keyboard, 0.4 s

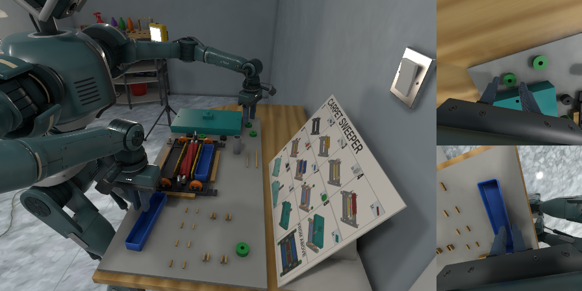R -197 485 457, -1 100 0, -98 -1 20, 14. L 126 495 946, 0 100 0, -60 0 -80, 42. Base. Camera 543, 0 55 83, 100 0 0

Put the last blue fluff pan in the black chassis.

R> f9 s1
